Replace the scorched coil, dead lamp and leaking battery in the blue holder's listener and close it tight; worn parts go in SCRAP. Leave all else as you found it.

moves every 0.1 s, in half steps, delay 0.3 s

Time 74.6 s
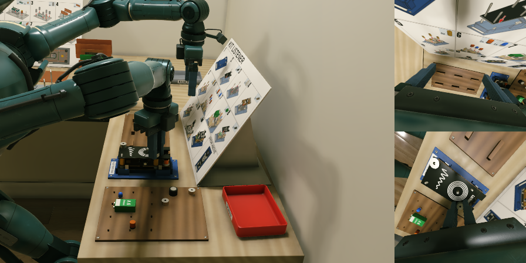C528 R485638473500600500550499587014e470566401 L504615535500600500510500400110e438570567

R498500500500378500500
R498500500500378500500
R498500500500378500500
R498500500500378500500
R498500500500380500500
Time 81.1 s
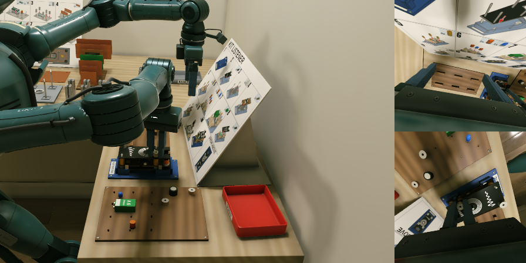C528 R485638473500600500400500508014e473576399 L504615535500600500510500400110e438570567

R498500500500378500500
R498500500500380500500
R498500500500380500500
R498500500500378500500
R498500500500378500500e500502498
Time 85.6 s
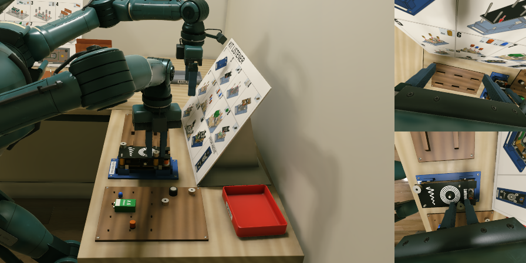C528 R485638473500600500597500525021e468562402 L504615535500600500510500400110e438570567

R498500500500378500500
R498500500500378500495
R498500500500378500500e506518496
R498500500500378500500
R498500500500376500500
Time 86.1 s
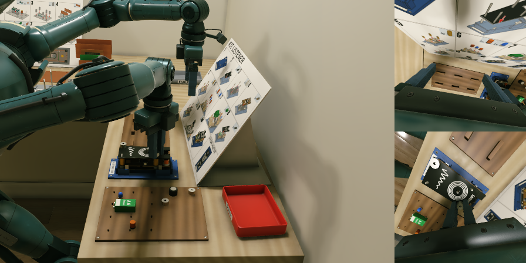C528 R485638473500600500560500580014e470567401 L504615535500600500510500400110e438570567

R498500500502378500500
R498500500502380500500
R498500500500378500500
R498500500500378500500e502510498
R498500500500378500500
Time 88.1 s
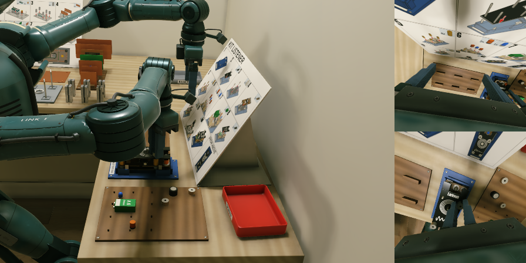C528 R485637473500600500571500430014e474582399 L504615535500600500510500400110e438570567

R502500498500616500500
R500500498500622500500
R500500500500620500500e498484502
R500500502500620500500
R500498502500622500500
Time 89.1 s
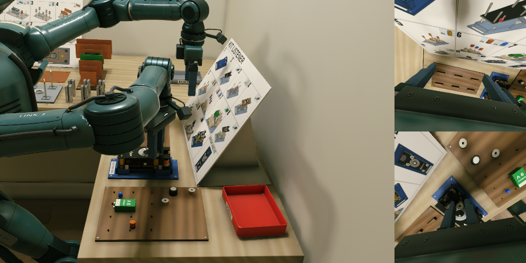C528 R485637473500600500447499415021e473579399 L504615535500600500510500400110e438570567

R500500500500622500500
R500498500500622500500
R500500500500622500500
R500500500500622500500
R500500500500622500500
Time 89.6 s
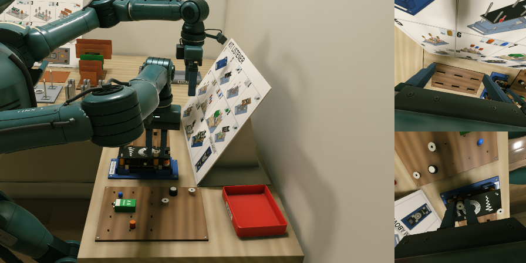C528 R485637473500600500401500511021e473575399 L504615535500600500510500400110e438571567

R500500500500622500500e494476504
R500500500500620500500
R500500500500622500500
R500500500500622502500
R500500500500622502500
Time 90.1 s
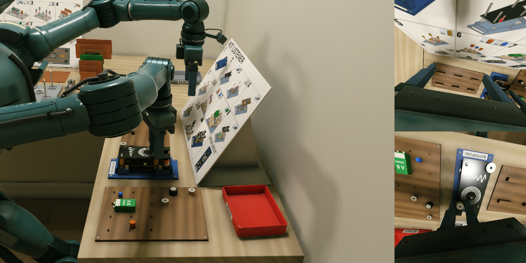C528 R485637473500600500466500594021e472571400 L504615535500600500510500400110e438570567

R500498500500622500500
R500500500500616500500
R500500500500596500500
R500500500500562500490
R500500500500488500500
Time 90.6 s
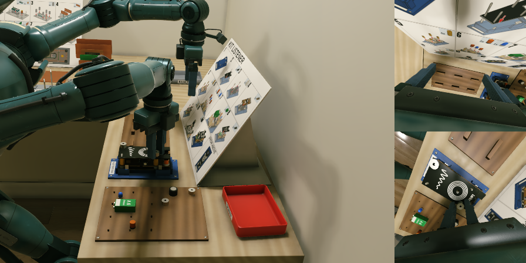C528 R485637473500600500570500571021e470565401 L504615535500600500510500400110e438570567

R500500500500420500500
R498500500500384500500
R498500500500378500500e506518494
R498500500500378500495
R500500500500378500500
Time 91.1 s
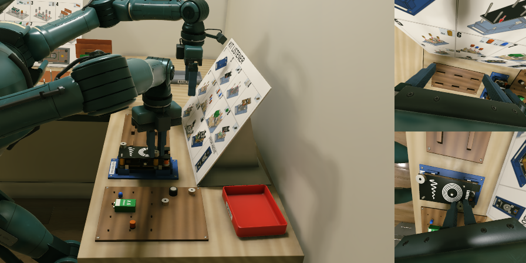C528 R485637473501600500588499548015e470564401 L504615535500600500510500400110e438570567

R500500500500378500500
R500500500500378500500
R498500500500378500500
R498500500500378500500
R498500500500378500500
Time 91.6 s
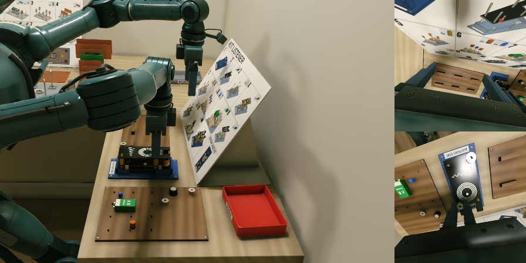C528 R485637473500600500485500599014e471570400 L504615535500600500510500400110e438570567

R498500500502378500500e502508494
R498500500502378500500
R498500500500378500500
R498500500500378500500
R498500500500378500500
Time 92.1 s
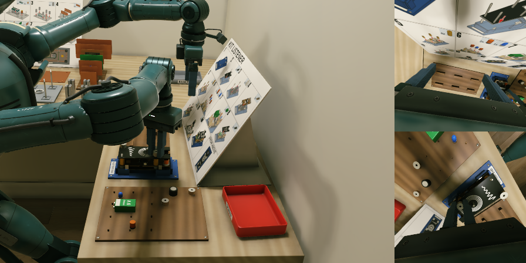C528 R485637473500600500409500541014e473575399 L504615535500600500510500400110e438570567

R498500500500378500500
R498500500500378500500
R498500500500380500500
R498500500500380500500
R498500500500378500500
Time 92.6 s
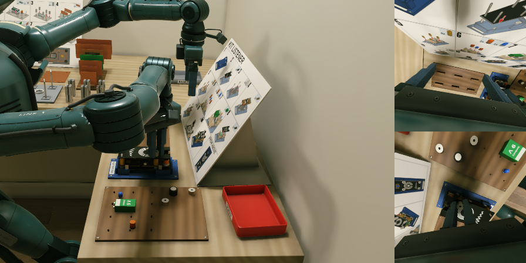C528 R485637473500600500431500427014e473578399 L504615535500600500510500400110e438570567

R498500500500378500500
R498500500500378500500e500502500
R498500498500384500500
R498498498500404500500
R498498498498428500500
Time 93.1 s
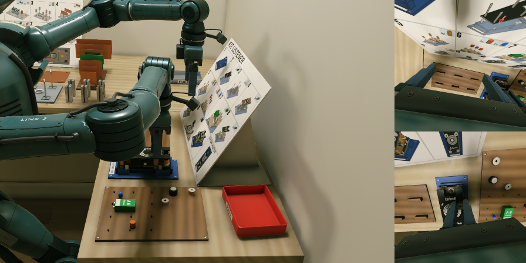C528 R485637473500600500535500406014e474582399 L504615535500600500510500400110e438570567

R498498500498460500500
hold
hold
hold
R500480496500522500500
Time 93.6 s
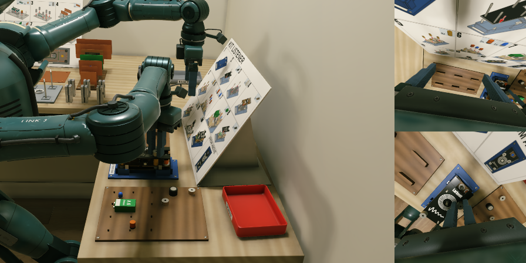C528 R485637473501600500590499457014e474583399 L504615535500600500510500400110e438570567

R504462490500548500500
R519464470500578500500
R533480449500600502500
R542492433500610502500
R546498427500612500500
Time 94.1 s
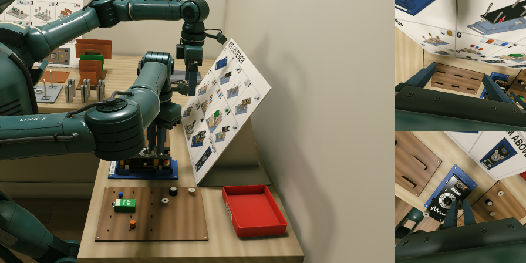C528 R485633472501600500582499443014e474580398 L504615535500600500510500400110e438570567

R546500427500614500500e489488444
R544504431500614500500
R538514439500612500500
R531526451500612500500
R525542463500614500500
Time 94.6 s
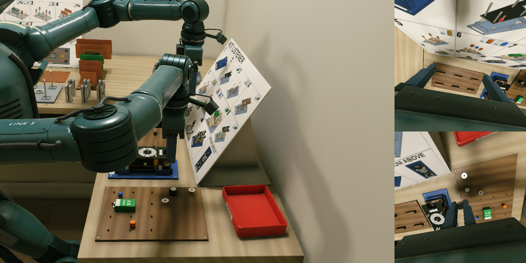C528 R496630455500600500498500400014e472578384 L504615535500600500510500400110e438570567

R517556476500610500500
R508562488500600500500
R502560496500586500500e502518498
R500546500500554500500e502510502
R500530500500524500500
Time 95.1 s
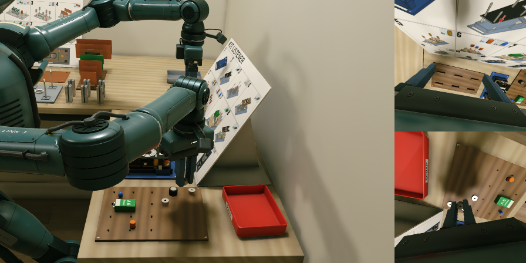C528 R503639443500600500413500451014e470581376 L504615535500600500510500400110e438570567

R500516500
hold
hold
hold
hold
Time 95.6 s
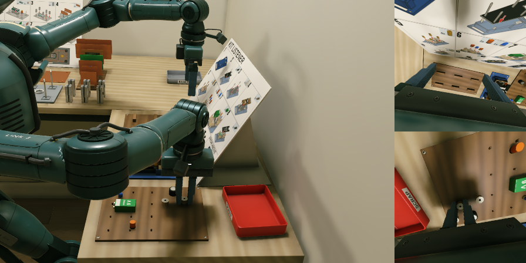C528 R504650443500600500400500492014e471584376 L504615535500600500510500400110e438570567

R500500500500500500510
hold
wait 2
R500494500500504500500
R500470500500524500500
R498442502500550500500
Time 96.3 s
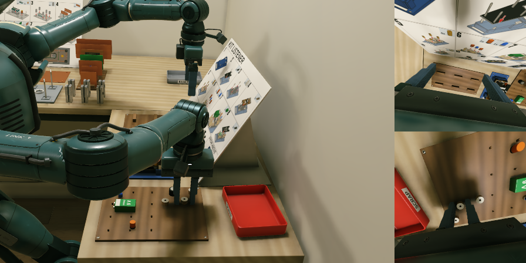C528 R504650443500600500400500492024e471584376 L504615535500600500510500400110e438570567

R490424508500578500500
R482422518500598502500
R465438535500606502500
R449462551500608500500
R434482562500608500500e499462538
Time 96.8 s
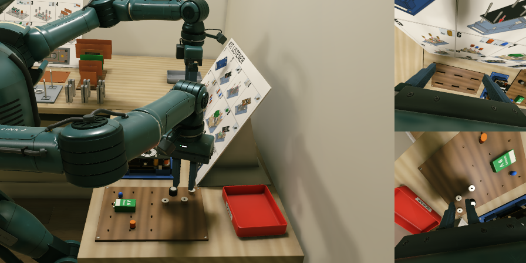C528 R503639443500600500403500526024e470579376 L504615535500600500510500400110e438570567

R428494568500604502500
R426500570500602502500
R426502572500602500500
R424500572500602500500
R426500570500602502500
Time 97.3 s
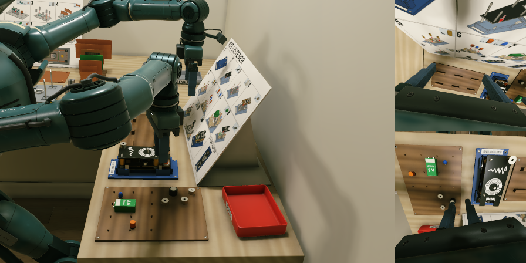C528 R487630459500600500476500597024e470569384 L504615535500600500510500400110e438570567

R428502566500600502500
R434506562500596500500
R457518543502580500500
R479530521502562500500
R494524506500536502500
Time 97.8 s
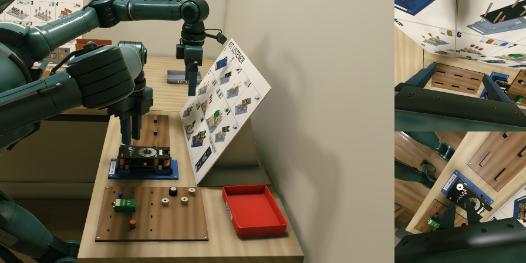C528 R468630477500600500563500578024e468561402 L504615535500600500510500400110e438570567

hold
hold
hold
R500512500502496500500
R502524500502484500476
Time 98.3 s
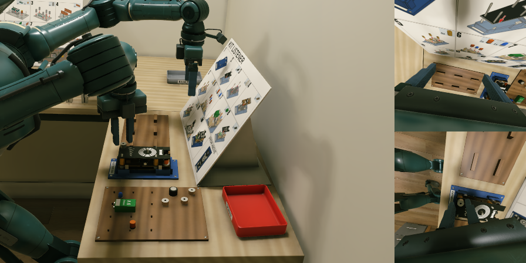C528 R463635482500600499587500549024e466559410 L504615535500600500510500400110e438570567

R502518500500444500500
R500506500500404498500
R498502500500384498500
R498502500500378500500
R498502500500376500500e508522496
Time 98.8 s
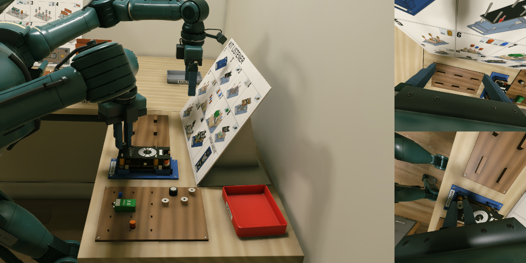C528 R463638482500600500571500571014e468562409 L504615535500600500510500400110e438570567

R500502500500376500500
R500502500500378500500
R500502498500378500500
R500502498500378500500
R500502498500378500500
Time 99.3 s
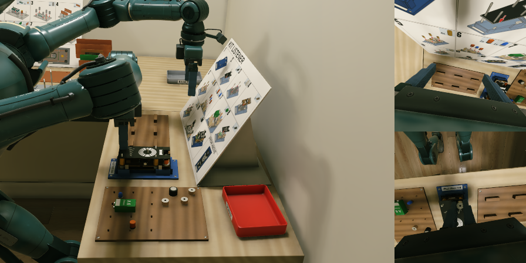C528 R463638482500600500468500595014e470568408 L504615535500600500510500400110e438571567

R500502498500378500500
R500502500500378500500
R500502498500378500500
R500502498500378500500e502510502
R500502498500378500500
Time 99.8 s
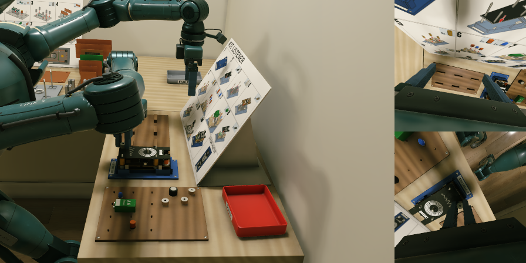C528 R463638482500600500401500512014e472574407 L504615535500600500510500400110e438571567

R500502498500378500500
R500502498500378500500
R500502498500380498500
R502502498500378498500
R502502500498378500500
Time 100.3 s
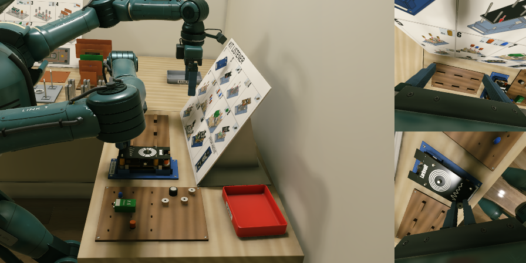C528 R463638482499600500446500416014e473578407 L504615535500600500510500400110e438570567

R502502500498378500500
R500502500500378500500
R500502498500378500500
R500502500500382500500
R500502500500404500500
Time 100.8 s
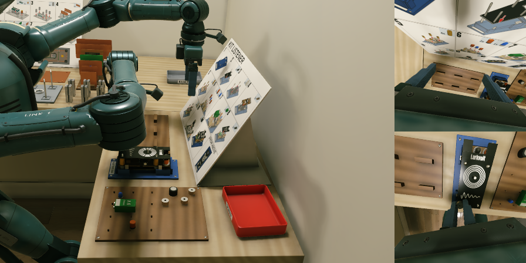C528 R463638482500600499542499409014e473582408 L504615535500600500510500400110e438570567

R500502500500438500510e500498498
R500502500500510500507
R500502500500580500500
R500500500500616500500
R500498500500622500500
